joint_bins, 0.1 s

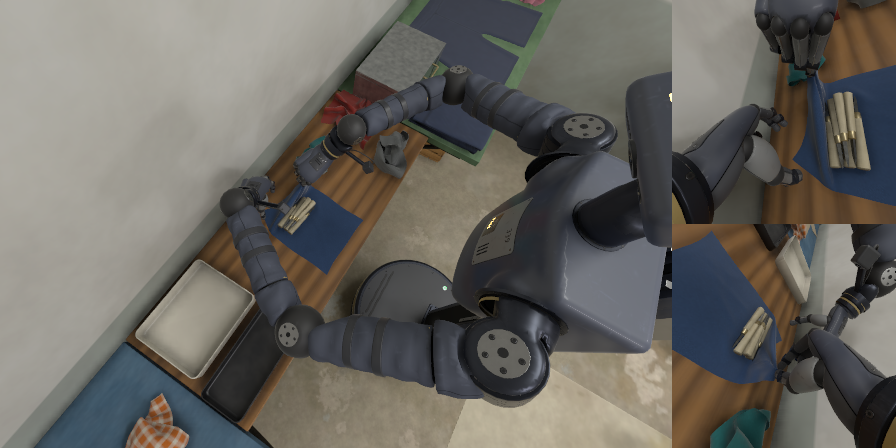R joints 67 32 -82 94 61 -44 -25, 585 -26 94, 41 -6 -91, 14 99 0, 0, tips 15 40 124, 16 55 125, 6 45 63, -10 43 56, -22 42 51. L joints 62 23 -65 60 84 -58 -41, 649 88 60, 0 0 -100, -41 91 0, 74, tips 15 -2 124, 24 -91 125, 6 -91 125, -10 -40 66, -21 -39 60. Torso joints 714. Base. Camera 311 347 876, 14 -35 -92, -85 -52 7

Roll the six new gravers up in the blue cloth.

128 128 128 128 128 128 128 0 128 128 128 128 128 128 128 128 128 128 128 128 128 128 128 132 126 123 122 138 126 115 215 128 127 128 128 128 128 128 129 128 128 128 128 128 128 128 127 128 128 128
